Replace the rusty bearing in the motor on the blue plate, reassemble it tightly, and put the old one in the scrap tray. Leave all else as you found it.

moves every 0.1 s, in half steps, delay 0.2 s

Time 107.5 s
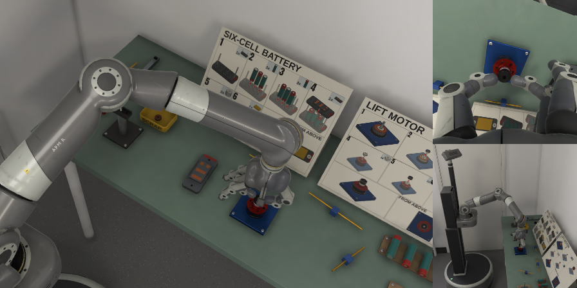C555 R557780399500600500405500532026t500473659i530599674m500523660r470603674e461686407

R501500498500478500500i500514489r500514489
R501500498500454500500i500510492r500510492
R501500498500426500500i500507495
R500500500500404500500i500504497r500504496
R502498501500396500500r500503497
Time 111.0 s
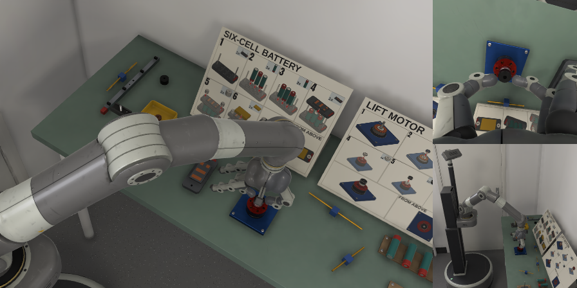C555 R557780399500600500402500520027t500474658i530623659m500524660r470625657e484664352

R500500500500486500500
hold
hold
Rt500502501i500502498m500497500
Rt500505501m500495500
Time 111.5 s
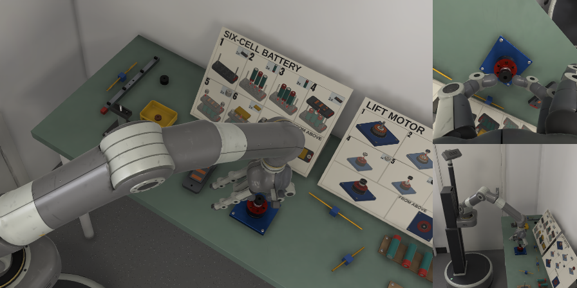C555 R557780399500600500400500495027t500474658i530623659m500524660r470625657e484664351

Rt500505500m500495500
Rt500504500m500495500
Rt500503500m500500499
Rt500500499m500495498r500499501
Rt500503497i500499500m500490495r500494505
Rt500506495i500495504m500485492r500493506
R500500500500502500500i500493506r500492506
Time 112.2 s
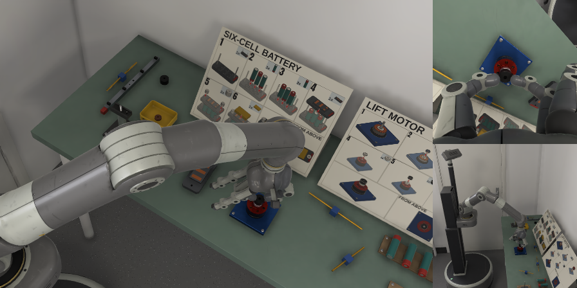C555 R557780399500600500400500495020t500478658i530621660m500521661r470624658e484664351

R500500500500520500500t500508496i500494504m500485493r500492506
R500500500500546500500i500496503r500492506
R500500500500574500500i500496503r500492505
R500500500500596500500i500494504r500492505
R501500498500604500500i500497502r500492505
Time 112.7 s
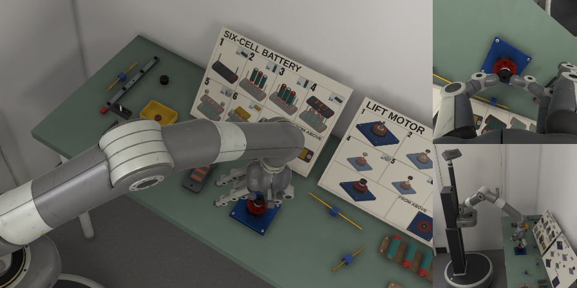C555 R557780399500600500404500528020t500477658i530611668m500520661r470610668e483663353

R501500498500606500500r500492505
R501500498500606500500i500499500r500492504
R501500498500606500500
R500500500500608500500i500498501r500496502
R500500500500608500500i500495503r500496501
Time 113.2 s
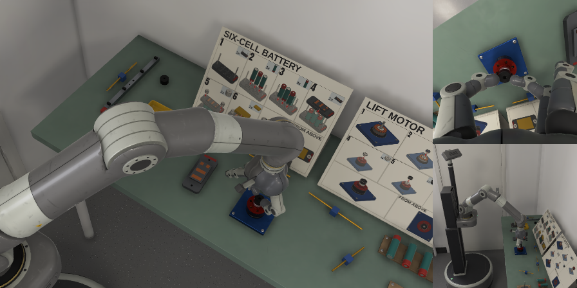C555 R557780399500600500464500593020t500477658i530606671m500520661r470599675e480662360

R500500500500606500500
R501500498500604500500
R501500498500606500500
R500500500500606500500
R500500500500606500500
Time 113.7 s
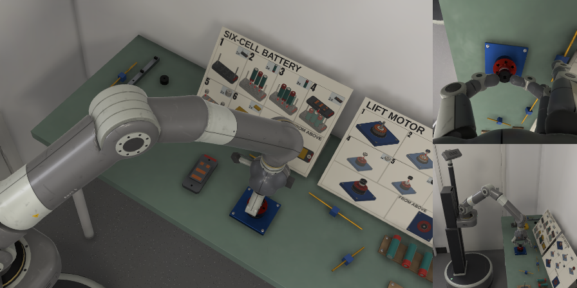C555 R557780399500600500562500578020t500477658i530601674m500520661r470594676e476662369

R500500500500606500500
R498500499500608500500
R498500499500606500500
R500500500500606500500
R500500500500606500500
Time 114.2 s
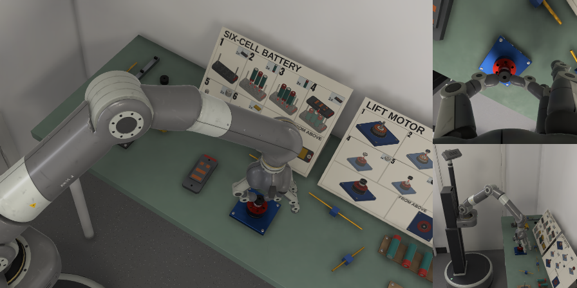C555 R557780399500600500599500486019t500477658i530601674m500520661r470594676e472664378

R500502500500606500500
R500502500500606500500
R500500500500606500500
R500500500500606500500
R499500502500606500500
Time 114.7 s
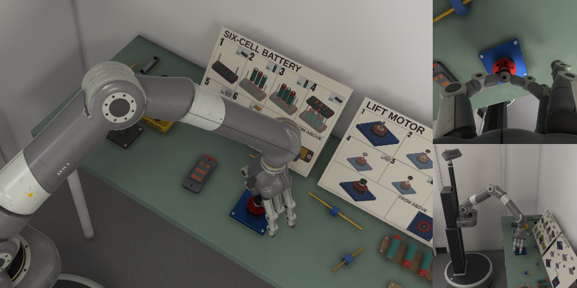C555 R557780399500600500539500408019t500477658i530601674m500520661r470594676e469668387

R499502502499606502500
R500502500499606502500
R500502500500606500500
R502502501498606499500
R502502501499606502500
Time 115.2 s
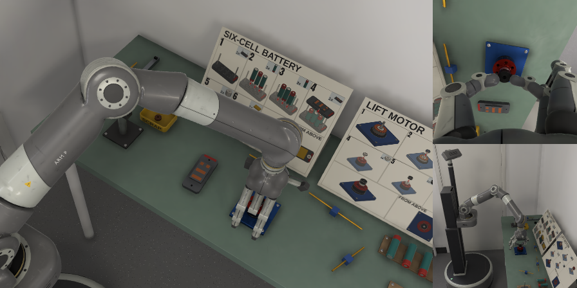C555 R557780399500600501441500419020t500477658i530601674m500520661r470594676e465674397

R502502501500606500500
R500502500500604500500
R500502500500590500500
R502502501500568500500
R500500500500540500500
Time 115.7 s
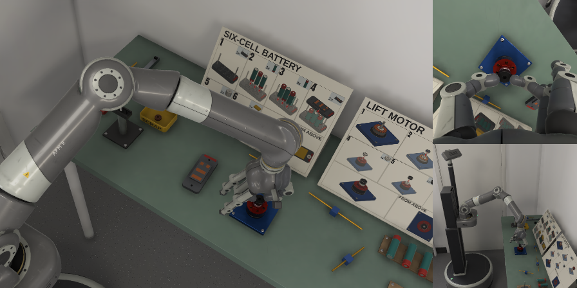C555 R557780399500600501400500507019t500477658i530601674m500520661r470594676e462684405

hold
hold
Rt500507496m500487494
Rt500503498m500495497
Rt500499500m500501500
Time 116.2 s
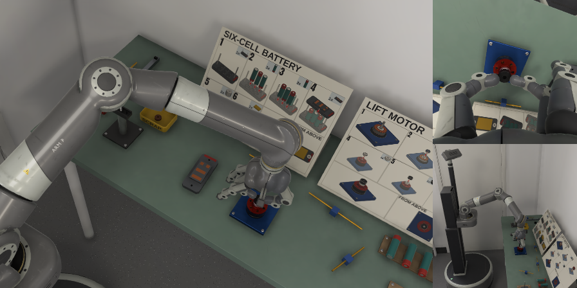C555 R557780399500600501405500531019t500477658i530601674m500520661r470594676e461685407

Rt500498500m500502500
Rt500496500m500504500
Ri500507496m500504500r500509496
Ri500513491r500519490
Rt500499500i500517488r500518490
Ri500515489r500516490
R500500500500480500500i500511491m500500499r500512491
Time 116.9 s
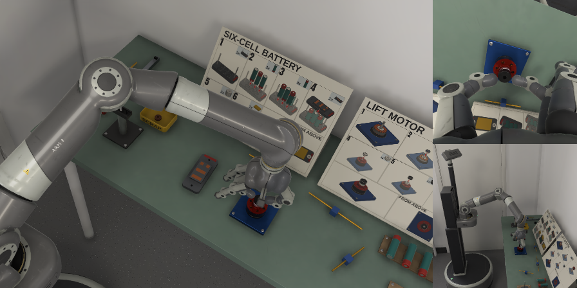C555 R557780399500600501405500531027t500474658i530612667m500524661r470610668e461685407

R500500500500454500500i500506495r500510492
R500500500500426500500i500503497
R500500500498406499500i500505496
R501500498500396500500
R500500500500394500500i500502498r500501499
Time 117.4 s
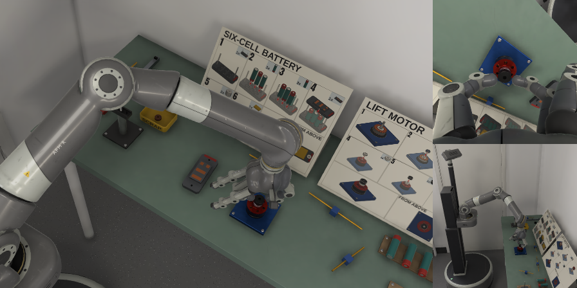C555 R557780399500600500402500479028t500473658i530622659m500524660r470624658e463680402

R500498500500394500500
R499498502500394500500
R500500500500394500500
R501500498500394500500
R500500500500394500500
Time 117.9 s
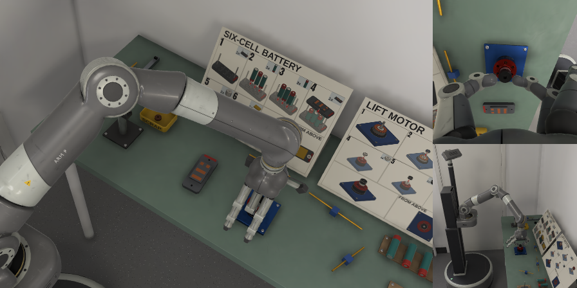C555 R557780399500600500478500402028t500473658i530624657m500524660r470625657e467672393

R500498500500394500500
R500498500500394500500
R498500499500394500500
R498500499500394500500
R500500500502394501500
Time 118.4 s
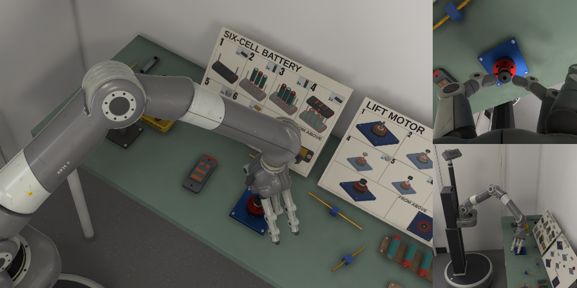C555 R557780399500600500573500432028t500473658i530624657m500524660r470625657e470666383

R500498500502394501500
R500498500500396500500
R500500500500396500500
R500500500500394500500
R500500500500394500500
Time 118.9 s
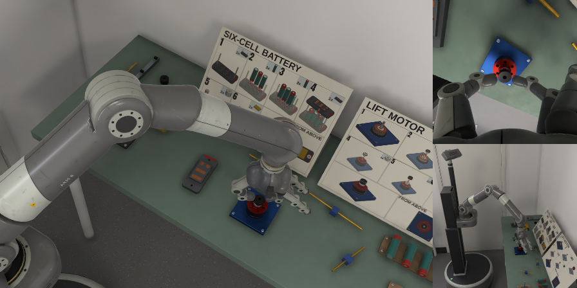C555 R557780399500600500596500527028t500473658i530624657m500524660r470625657e474663374

R498500499500394500500
R500500500500394500500
R500500500500394500500
R500500500500394500500
R500500500500394500500
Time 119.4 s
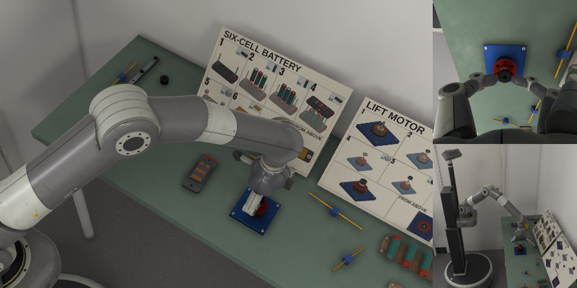C555 R557780399500600500535500594028t500473658i530624657m500524660r470625657e478662365

R500500500500394500500
R500500500500394500500
R500500500500396500500
R500500500500396500500
R500500500500394500500
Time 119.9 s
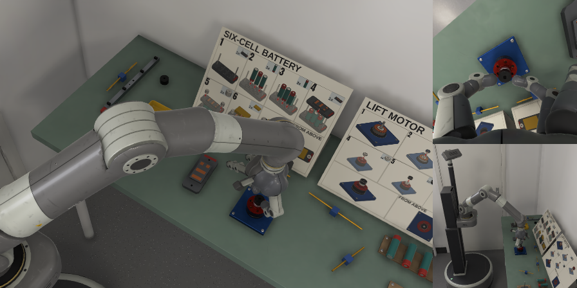C555 R557780399500600500438500579028t500473658i530624657m500524660r470625657e481663357

R500500500500396500500
R500500500500410500500
R500500500500432500500
R500500500500462500500
R500500500500486500500
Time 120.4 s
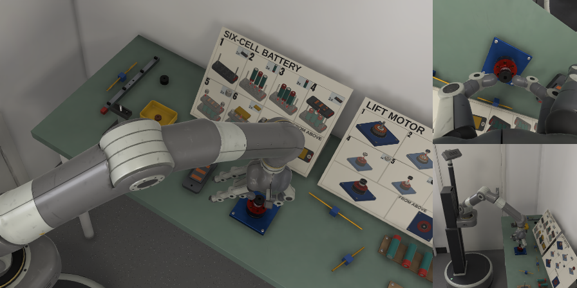C555 R557780399500600500400500501028t500473658i530624657m500524660r470625657e484664351

hold
hold
Rt500505500m500495500
hold
Rt500505500m500495500
Rt500504500m500500499
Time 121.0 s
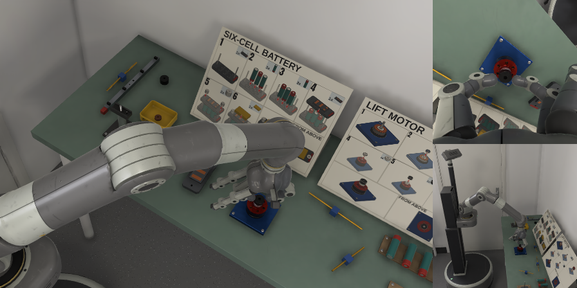C555 R557780399500600500400500495023t500475658i530624657m500522660r470625657e485665350

Rt500498500m500499500
Rt500501498i500498501m500494497r500498502
Rt500504496i500493506m500489495r500493506
Rt500507496i500493506m500486493r500493506
Ri500492506r500492506
Rt500508496i500492506m500485493r500492506
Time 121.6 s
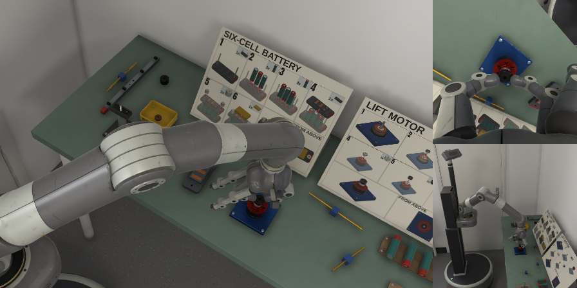C555 R557780399500600500400500495020t500477658i530620660m500521660r470621660e485665350

R500500500500510500500i500492506r500492506
R500500500500534500500i500492505r500492505
R500500500500560500500i500492505r500492505
R500500500500584500500i500492505r500492505
R500500500500600500500i500492505r500492505
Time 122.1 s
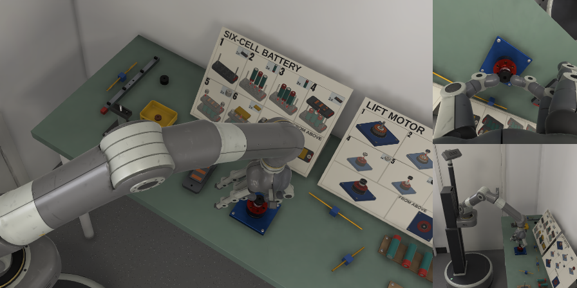C555 R557780399500600500401500513020t500477658i530608670m500521660r470608669e484664352

R500500500500606500500r500492504
R500500500500608500500
R500500500500606500500
R500500500500606500500r500497501
R500500500500606500500
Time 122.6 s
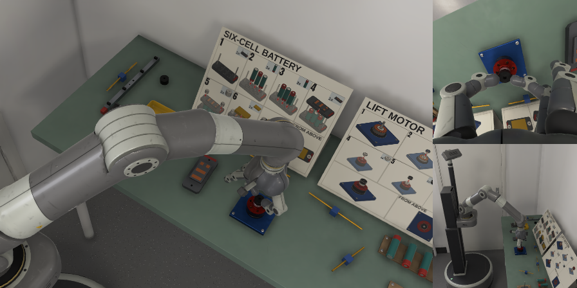C555 R557780399500600500455500589020t500477658i530599675m500520660r470597675e480662359

R500500500500606500500
R500500500500606500500
R500500500500606500500
R500500500500606500500
R500500500500606500500
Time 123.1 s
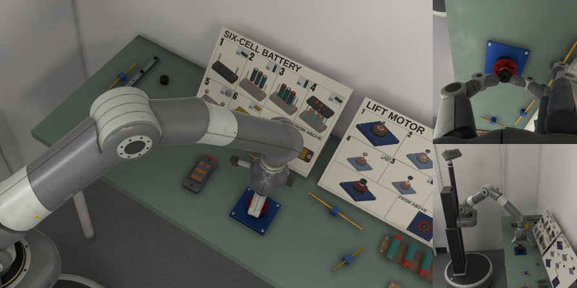C555 R557780399500600500554500584020t500477658i530599675m500520660r470595676e477662368

R500500500500606500500
R500500500500608500500
R500500500500606500500
R500500500500606500500
R500500500500606500500
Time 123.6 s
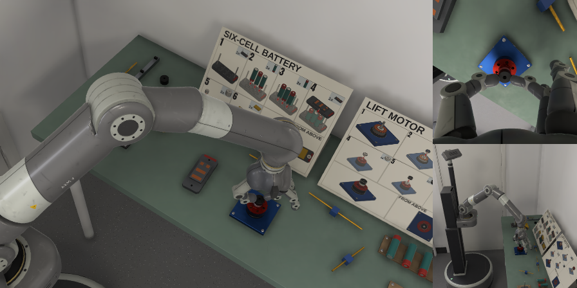C555 R557780399500600500600500497020t500477658i530599675m500520660r470595676e473664377

R500500500500606500500
R500500500500606500500
R500500500498606499500
R500500500498606499500
R500500500500606500500
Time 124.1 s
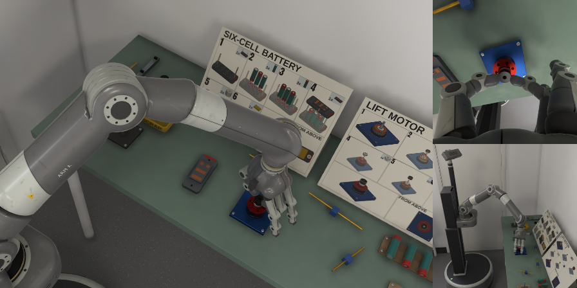C555 R557780399500600501549501413020t500477658i530599675m500520660r470595676e469667386

R500500500500606500500
R500500500500606500500
R500500500500606500500
R500500500499606502500
R500500500499606502500
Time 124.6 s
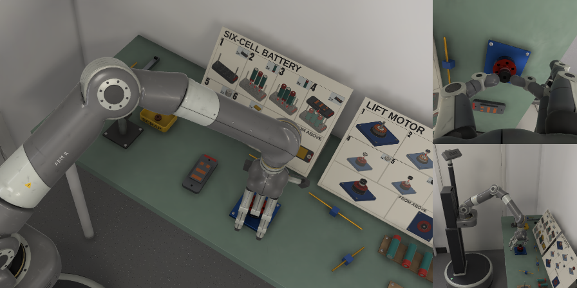C555 R557780399500600501450501414020t500477658i530599675m500520660r470595676e465673396

R500500500500606500500
R500500500500606500500
R500500500500598500500
R500500500500578500500
R500500500500554500500
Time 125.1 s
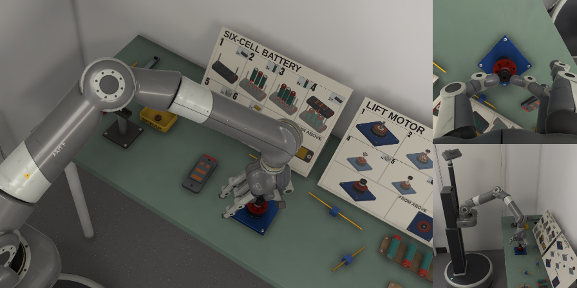C555 R557780399500600501400500498020t500477658i530599675m500520661r470595676e462683404

R500500500499526502500
hold
R500500500500500500500
hold
hold
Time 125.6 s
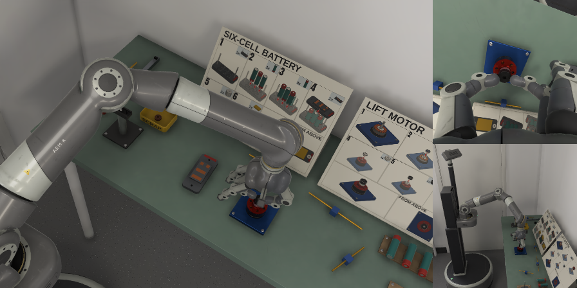C555 R557780399500600500405500532020t500477658i530599675m500520661r470595676e462685406

Rt500505498m500491496
Rt500501500m500498500
Rt500499500m500501500
Rt500497500m500503500
Rt500496500m500504500
Ri500510494r500511494
Ri500515491r500517491
Ri500515490m500501499r500517490
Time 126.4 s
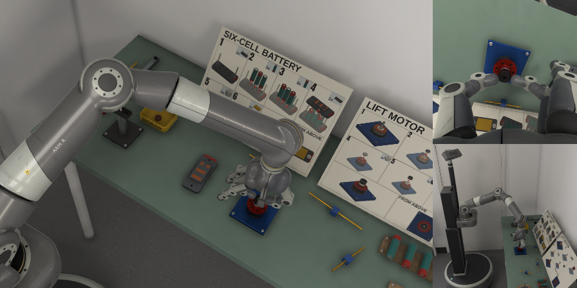C555 R557780399500600500405500531025t500474658i530599675m500523661r470595676e462685406

R500500500500490500500i500513491m500500499r500515490
R500500500500468500500i500510492r500513490
R500500500500442500500i500509493r500510492
R501500498500416500500t500501500r500506495
R501498498500402500500i500503497
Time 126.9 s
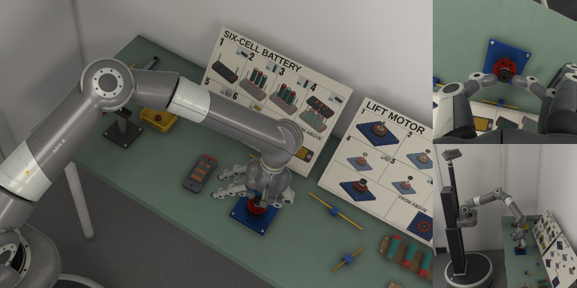C555 R557780399500600500401500515028t500473658i530620661m500524660r470620661e463683405

R500498500500398500500r500502499
R500500500501396498500i500503497
R500500500501396498500
R500498500500398500500
R500498500500398500500
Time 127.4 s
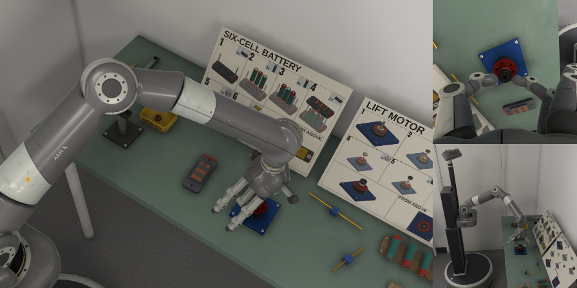C555 R557781399500600500431500427027t500474658i530622660m500524660r470625657e466674396

R500500500500398500500
R500500500500398500500
R500498500500398500500
R500498500500396500500
R498500499500396500500
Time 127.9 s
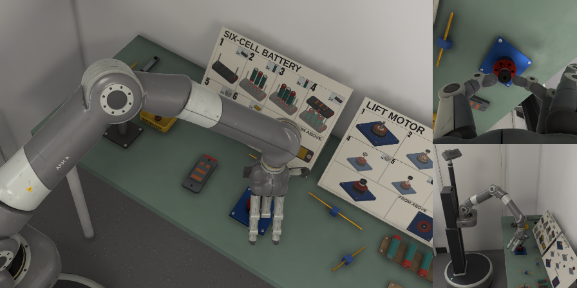C555 R557781399500600500524500403027t500474658i530622659m500524660r470625657e469668387

R500500500500398500500
R500500500500398500500
R500498500500398500500
R498498499500398500500
R498500499500396500500
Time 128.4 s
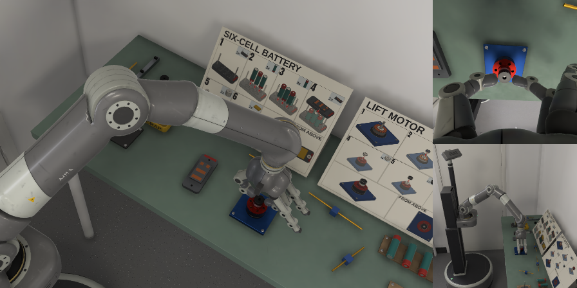C555 R557780399500600500595500468027t500474658i530622659m500524660r470625657e473664377

R500500500500396500500
R500500500500398500500
R500500500500398500500
R500500500499398502500
R500500500499398502500
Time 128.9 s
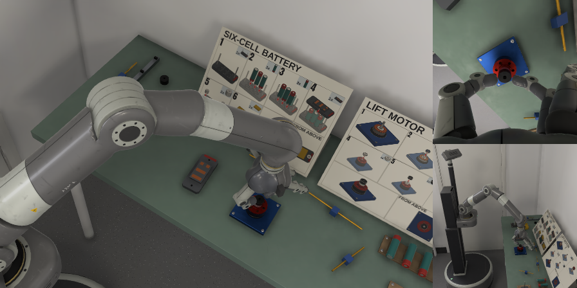C555 R557780399501600500578499563027t500474658i530622659m500524660r470625657e476662368

R500500500500398500500
R500500500500396500500
R500498500500396500500
R500500500500404500500
R500500500500422500500
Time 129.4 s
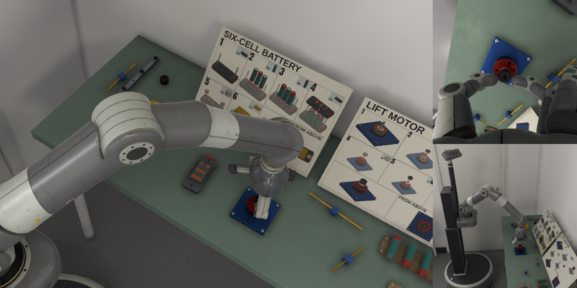C555 R557780399500600500488500599027t500474658i530622659m500524660r470625657e480662360

R500500500500448500500
R500500500500476500500
hold
hold
Rt500502500i500502498m500498500
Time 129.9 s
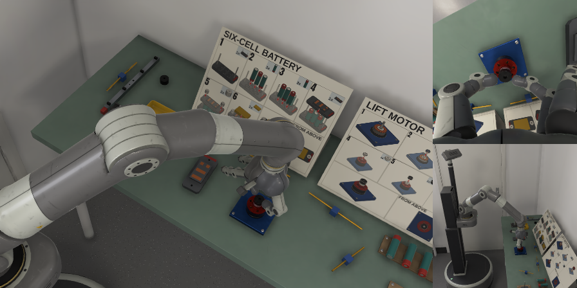C555 R557780399500600500440500580027t500474658i530622659m500524660r470625657e481663357

Rt500505500m500495500
hold
Rt500504500m500495500
Rt500500499m500500499
Rt500503497i500502498m500492496r500499501
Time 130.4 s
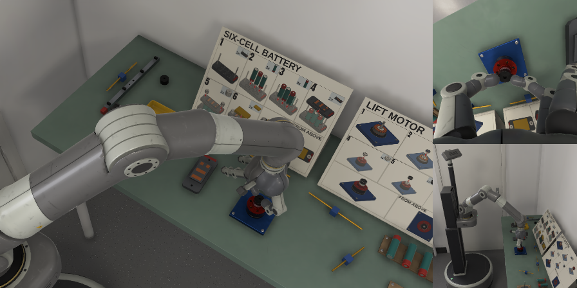C555 R557780399500600500440500580020t500478659i530621660m500521661r470625657e481663357

Rt500508494i500499501m500484491r500495504
Rt500513492i500495504m500476486r500492507
Ri500492506r500493506
Rt500514492i500492506r500492506
Ri500492506r500491506
Ri500492505m500476486r500493505
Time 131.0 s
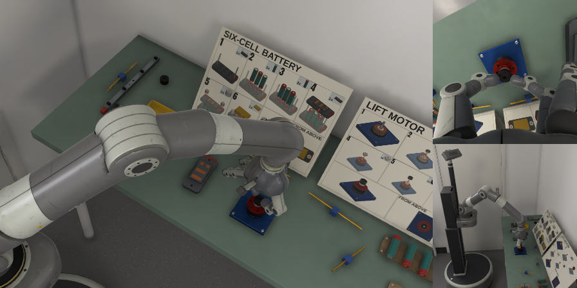C555 R557780399500600500440500580020t500478658i530613667m500520660r470614666e481663357

Ri500495503r500492505
Rr500492505
R500500500500520500500i500496502
R500500500500546500500i500495503r500495503
R500500500500572500500
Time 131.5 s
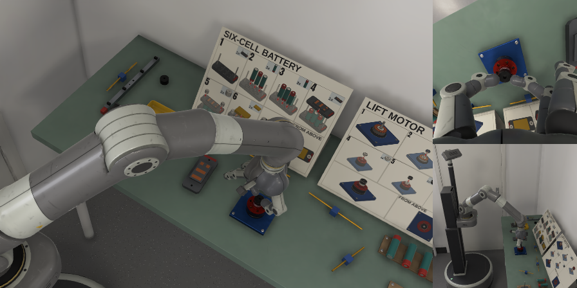C555 R557780399500600500446500584020t500478658i530605671m500520660r470604672e481663358

R500500500502594501500i500496502
R500500500502604501500
R500500500500606500500
R500500500500606500500i500498501
R500500500500606500500
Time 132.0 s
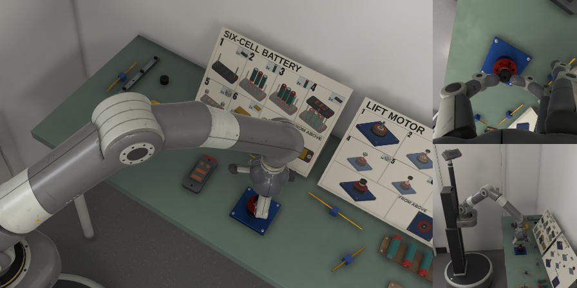C555 R557780399500600500530500595020t500477658i530599675m500520660r470601674e478662364

R500500500500606500500
R500500500500606500500
R500502500500606500500
R500502500500606500500
R500502500500606500500
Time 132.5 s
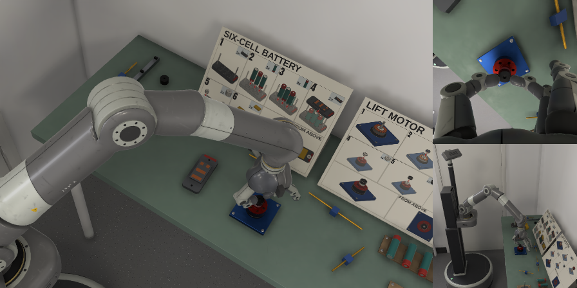C555 R557780399500600500597500524020t500477658i530598675m500520660r470601674e475663373

R500502500500606500500
R500502500500606500500
R500502500500606500500
R500502500498606499500
R500502500498606499500
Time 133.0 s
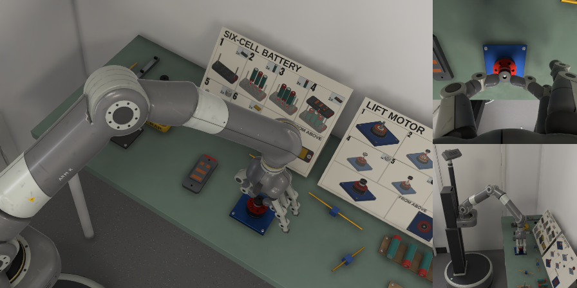C555 R557780399500600501562501422019t500477658i530598675m500520660r470601674e471666382

R500502500500606500500
R500502500500606500500
R502502501499606502500
R502502501499606502500
R500502500500598500500
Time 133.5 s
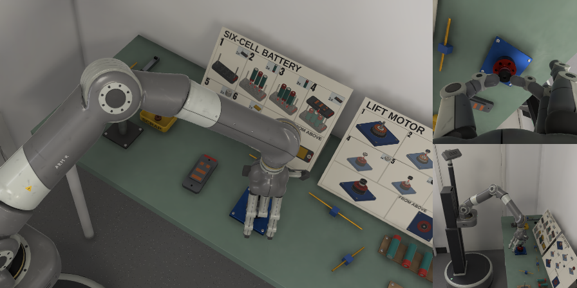C555 R557780399500600500475500403019t500477658i530598675m500520660r470601674e467671392

R500502500498588499500
R502502501500580500500
R500502500500576500500
R500502500499572502500
R502502501499568502500
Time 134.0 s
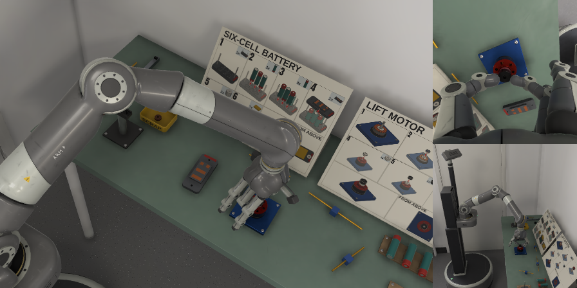C555 R557780399500600501411501455019t500478658i530598675m500520660r470601674e464677400

R502502501500564500500
R500502500500564500500
R502502501500560500500
R500502500500556500500
R501502498500538500500
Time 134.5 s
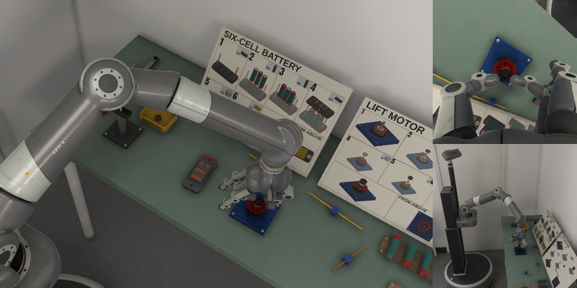C555 R557781399500600500401500515020t500477658i530598675m500520660r470601674e462684405

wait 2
Rt500512493i500499500m500479488
Rt500505498m500490496
Rt500499500i500501500m500501500
Rt500498500i500501500m500502500
Rt500496500m500504500
Rt500496500m500504500
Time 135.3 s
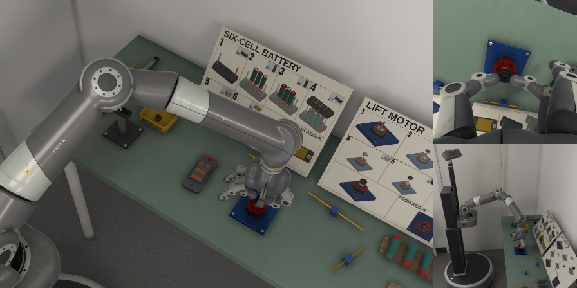C555 R557781399500600500405500532020t500477658i530598675m500521661r470601674e462685406

Ri500503498r500503498
Ri500514492m500501500r500513492
R499500502500498500500i500520487r500514491
R499500502500480500500i500518487r500513491
R500500500500454500500i500512490r500510492
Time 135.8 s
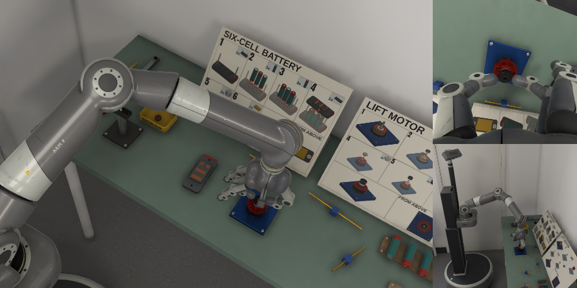C555 R557781399500600500405500531028t500473658i530611668m500525661r470611668e462685406

R501498498500428500500i500508494r500510492
R499498497500408500500t500501500r500507494
R500498500500398500500i500503498
R500500500500398500500r500501499
R500500500500398500500r500503497
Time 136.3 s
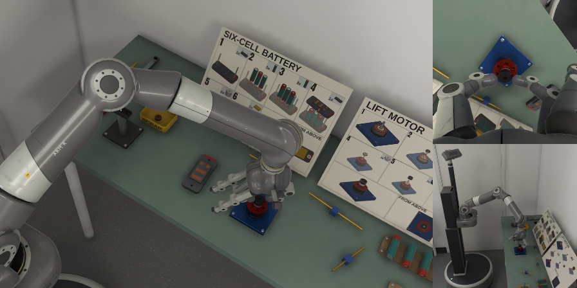C555 R557781399500600500405500470028t500473658i530623658m500525661r470623658e464678400

R500498500500398500500
R500496500500412500500
R500498500500432500500
R497500501500462500500
R499500502500488500500
